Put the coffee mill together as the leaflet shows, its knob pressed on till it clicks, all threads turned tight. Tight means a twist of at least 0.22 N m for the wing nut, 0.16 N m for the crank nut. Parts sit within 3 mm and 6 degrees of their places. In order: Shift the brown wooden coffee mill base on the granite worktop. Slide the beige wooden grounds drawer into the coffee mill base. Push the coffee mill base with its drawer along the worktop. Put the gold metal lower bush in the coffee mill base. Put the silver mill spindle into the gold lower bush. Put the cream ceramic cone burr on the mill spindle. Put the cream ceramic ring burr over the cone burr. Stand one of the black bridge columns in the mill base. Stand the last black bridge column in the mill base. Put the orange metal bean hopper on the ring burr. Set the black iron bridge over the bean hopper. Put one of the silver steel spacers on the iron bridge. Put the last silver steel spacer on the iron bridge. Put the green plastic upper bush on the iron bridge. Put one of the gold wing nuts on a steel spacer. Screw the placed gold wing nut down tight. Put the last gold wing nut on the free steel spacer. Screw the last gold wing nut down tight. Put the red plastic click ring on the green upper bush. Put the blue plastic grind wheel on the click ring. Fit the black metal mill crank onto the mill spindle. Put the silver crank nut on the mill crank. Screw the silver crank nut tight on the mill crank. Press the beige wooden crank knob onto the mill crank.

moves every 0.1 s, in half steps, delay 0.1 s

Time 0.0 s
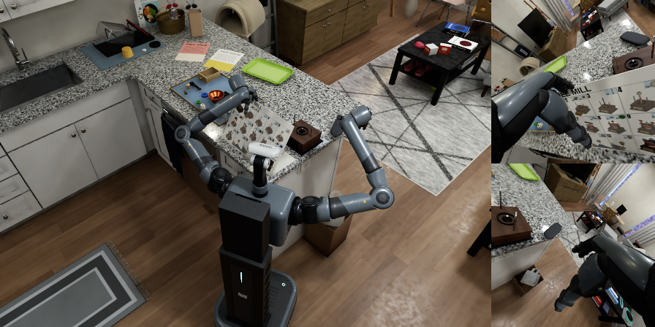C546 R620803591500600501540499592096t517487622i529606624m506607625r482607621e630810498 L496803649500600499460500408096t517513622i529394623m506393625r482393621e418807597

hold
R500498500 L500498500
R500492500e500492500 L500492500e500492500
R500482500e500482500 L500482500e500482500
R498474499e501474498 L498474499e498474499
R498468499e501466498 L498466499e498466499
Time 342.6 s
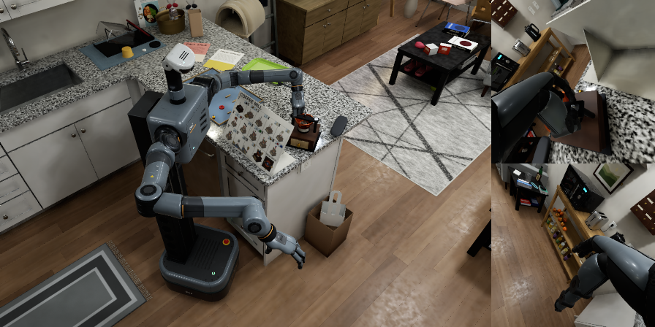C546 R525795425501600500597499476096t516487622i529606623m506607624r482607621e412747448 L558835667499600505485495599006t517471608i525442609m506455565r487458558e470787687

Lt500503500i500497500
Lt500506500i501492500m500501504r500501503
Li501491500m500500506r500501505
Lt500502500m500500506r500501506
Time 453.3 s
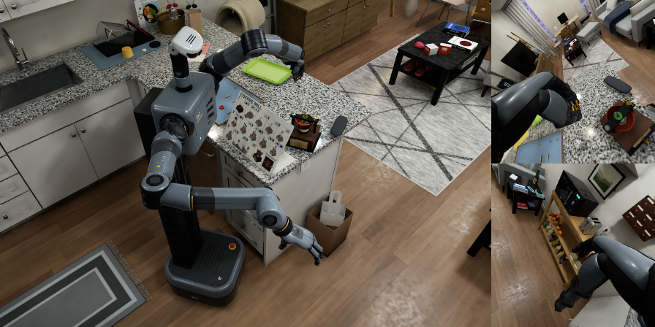C546 R536774417501600500597499476096t516487622i529606623m506607624r482607621e423725439 L557774668503600503438505421011t517468624i525441624m506441625r486457556e502681585

L487516510500494500500
L482522513500490500500e514514501
L478528518500488500500e520522501
L472534521500486500500e522522505
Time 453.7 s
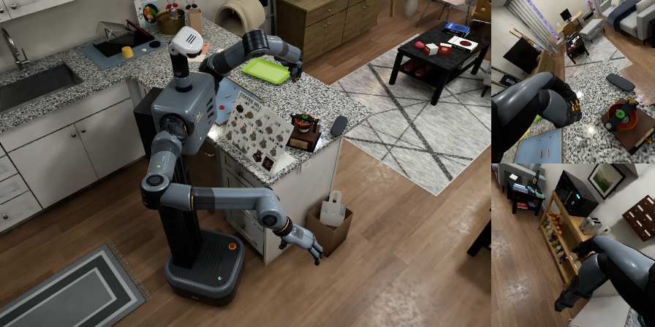C546 R536774417501600500597499476096t516487622i529606623m506607624r482607621e423725439 L554777670503600503442504418011t517468624i525441624m506441625r486457556e504682585

L467538525500484500500e525524507
L463540527500482500500e528528507
L460542530500482500500e529532508
L456542532500480500500e531538510
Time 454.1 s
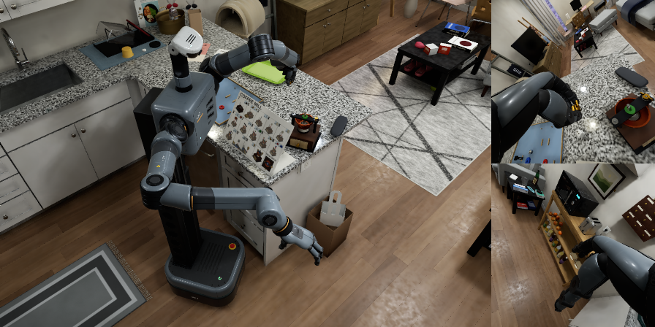C546 R536774417501600500597499476096t516487622i529606623m506607624r482607621e423725439 L547785676502600504453504412011t517468624i525441624m506441625r486457556e509688586

L452542533499478502500e533546506
L451542535499478502500e535558505
L451542535500480500500e534568502
L450538537500480500500e534576499
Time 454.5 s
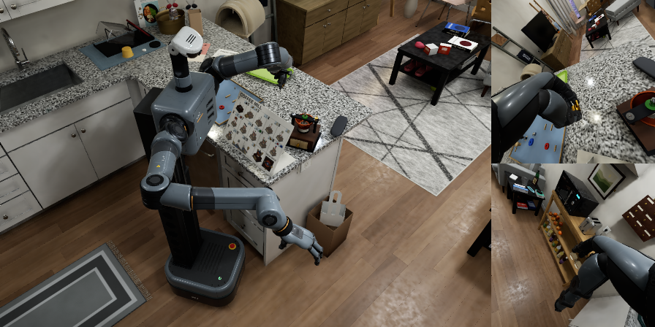C546 R536774417501600500597499476096t516487622i529606623m506607624r482607621e423725439 L537795683501600504468504405011t517468624i525441624m506441625r486457556e516698588

L449536538500480500500e532582502
L445536540500480500500e528586507
L442534543500480500500e524594512
L441530547500480500500e520594516
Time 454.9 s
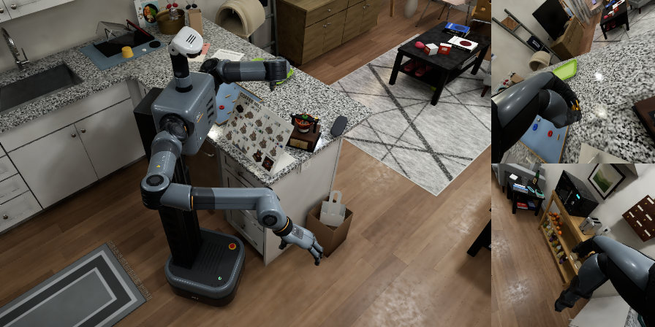C546 R536774417501600500597499476096t516487622i529606623m506607624r482607621e423725439 L525803691501600504483504402011t517468624i525441624m506441625r486457556e523716589

L439528551500480500500e515596525
R499500502 L436526554500482500500e510598536
L436522557500484500500e503602541
L437516559500488500500e495602550
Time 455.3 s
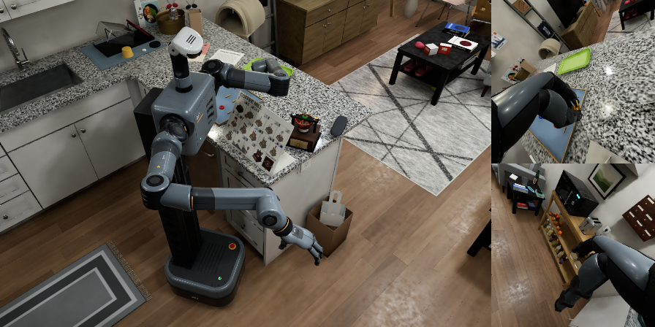C546 R536774417501600500597499476096t516487622i529606623m506607624r482607621e423725439 L512810702500600504497504400011t517468624i525441624m506441625r486457556e527738595

L435512561500490500500e488602557
L437506562501492498500e478600559
L441500560e468594565
L442496559500500500500e459592567
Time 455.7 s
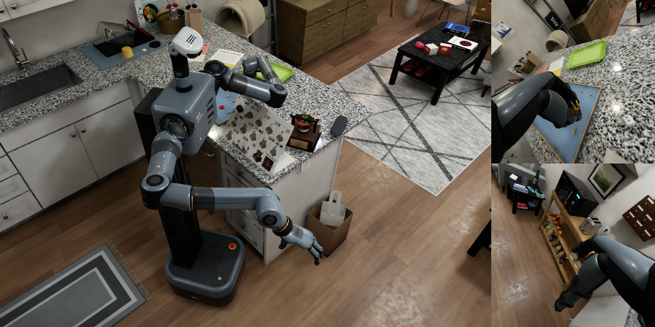C546 R536774417501600500597499476096t516487622i529606623m506607624r482607621e423725439 L498813716500600504505504400011t517468624i525441624m506441625r486457556e524760607

L446492557500504500500e449590567
L453490552500508500500e440584565
L457486550500510500500e431578563
L461486545500512497500e423572561
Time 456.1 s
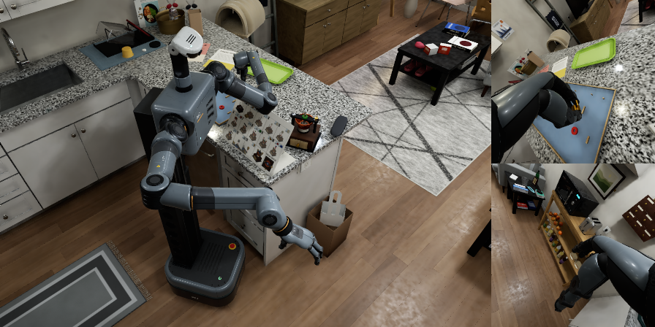C546 R536774417501600500597499476096t516487622i529606623m506607624r482607621e423725439 L486811728500600503502503400011t517468624i525441624m506441625r486457556e513780622

L465486541500516497500e416564556
L468486536500518500500e409558552
L470486530500520500500e404550546
L476486524501522498500e402542542
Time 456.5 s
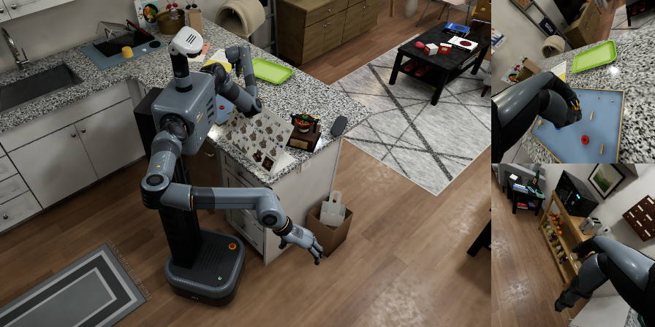C546 R536774417501600500597499476096t516487622i529606623m506607624r482607621e423725439 L479808738500600502490502400011t517468624i525441624m506441625r486457556e495795635

L481486521501524498500e400534538
L489484517500526497500e399524536
L498482512500530497500e397514532
L503484505501532498500e399508526
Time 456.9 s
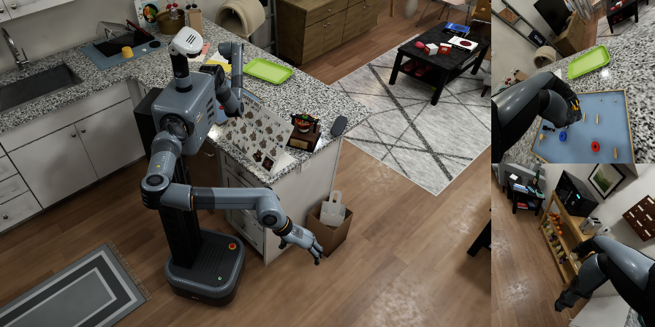C546 R536774417501600500597499476096t516487622i529606623m506607624r482607621e423725439 L475805742500600502472502404011t517468624i525441624m506441625r486457556e473802644

L504488498501532498500e400504519
L506494489500534497500e402498513
L505500484500534497500e404494507
L502504478500532497500e408490500
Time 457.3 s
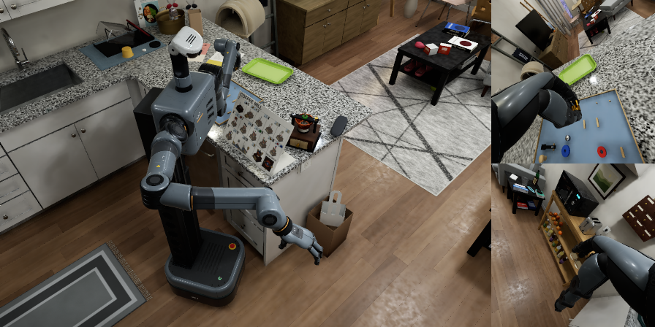C546 R536774417501600500597499476096t516487622i529606623m506607624r482607621e423725439 L476803742499600501449501414011t517468624i525441624m506441625r486457556e450803648

L499508473500530497500e411486492
L495512471500528497500e416484486
L492516465500526497500e423482481
L489516463501526498500e428480478
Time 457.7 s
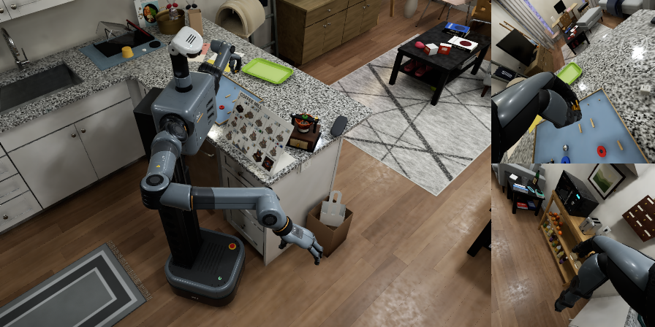C546 R536774417501600500597499476096t516487622i529606623m506607624r482607621e423725439 L475805736499600500430500428011t517468624i525441624m506441625r486457556e430800648

L486516463501524498500e433480474
L486516463500520497500e442480473
L483514463500518497500e447480473
L482514465500516497500e453480472
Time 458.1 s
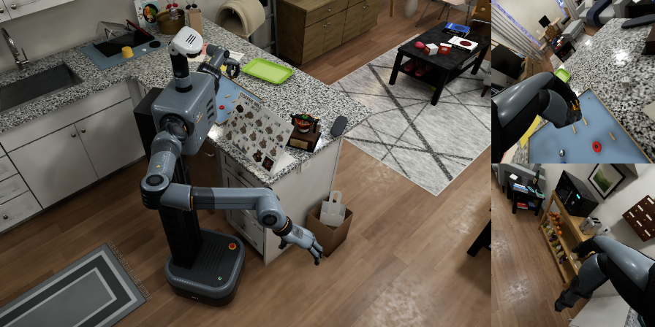C546 R536774417501600500597499476096t516487622i529606623m506607624r482607621e423725439 L472809727499600500419500442011t517468624i525441624m506441625r486457556e415795642

L484512469498512499500t500490497m500507497e462480474
L483510473500510500500e469482478
L486508476500508500500e472486480
L489506481498506499500e479488485
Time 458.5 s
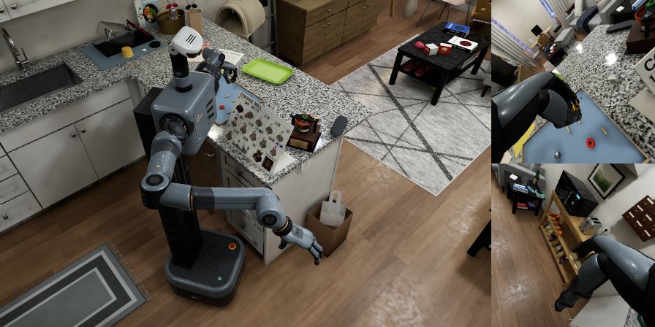C546 R536774417501600500597499476096t516487622i529606623m506607624r482607621e423725439 L468812720500600500413500451011t517468623i525440624m506441625r486457556e406791636

L492504488498506499500e488490490
L495504493e492494494
L497502497
hold
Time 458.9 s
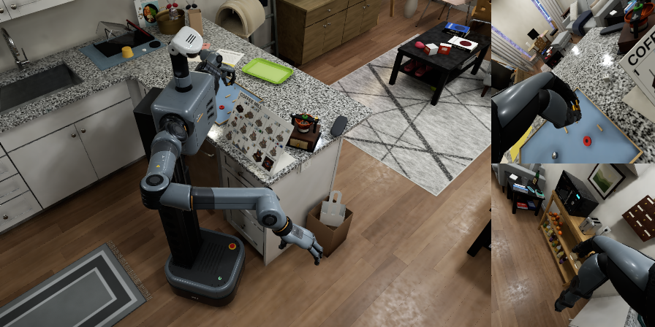C546 R536774417501600500597499476096t516487622i529606623m506607624r482607621e423725439 L466813717500600500411500454011t517468623i525440624m506441625r486457556e403789634

hold
L494514501500504500500
L489534501500510500500e487490494
L483554502500512500500e473476496
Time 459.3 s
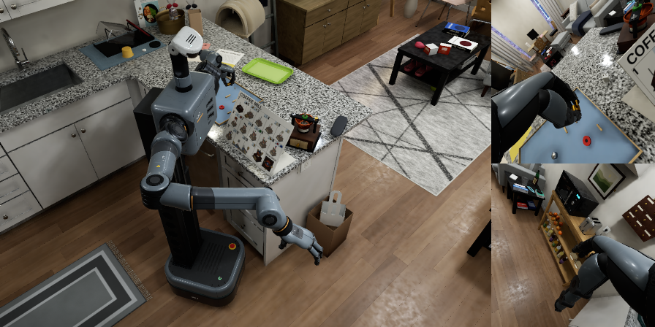C546 R536774417501600500597499476096t516487622i529606623m506607624r482607621e423725439 L466814717500600500411500455011t517468623i525440624m506441625r486457556e402789633

L479570501500512500500e468472498
L476580501500512500500e485486496
L477586502500514500500e496494499
L480590502503514500500e502500501
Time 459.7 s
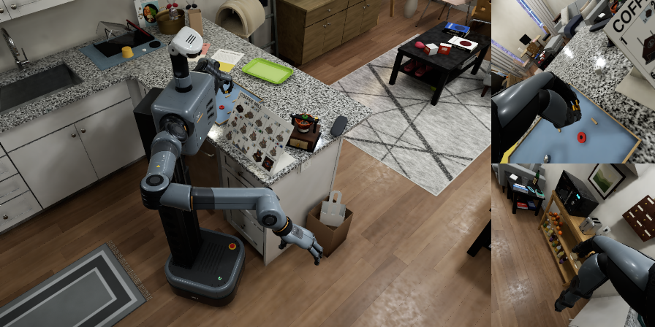C546 R536774417501600500597499476096t516487622i529606623m506607624r482607621e423725439 L461829717500600500407500464011t517468623i525440624m506440625r486457556e398785633

L480590502503512500500
L479586501500512500500
L482582501500512500500
L484570500500510500500e510504516
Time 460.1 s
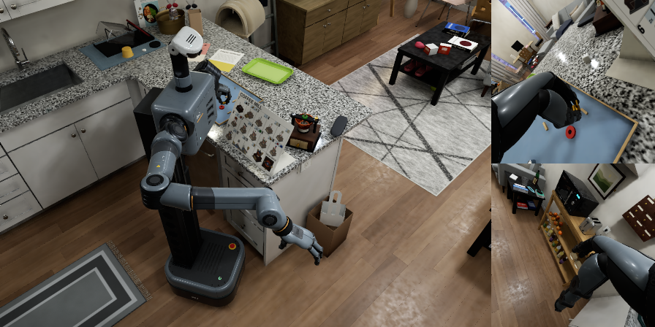C546 R536774417501600500597499476096t516487622i529606623m506607624r482607621e423725439 L457849718500600500404500473011t517468623i525440624m506440625r486457556e399786634

L487556500500508500500e507502516
L492540501502506501500
L497526500
L497512500
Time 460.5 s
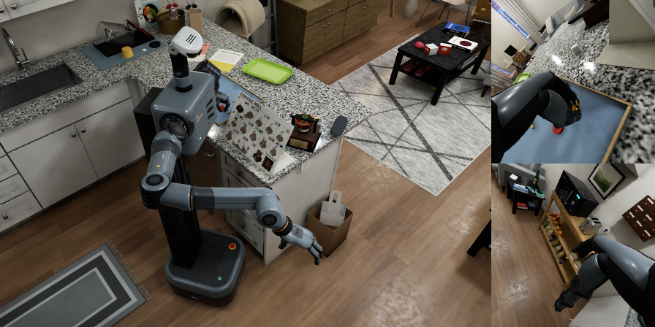C546 R536774417501600500597499476096t516487622i529606623m506607624r482607621e423725439 L454862718500600500402500480011t517468623i525440624m506440625r486457556e401787637

L498502499500500500500
hold
hold
L500506500t502487496i500505498m500510495
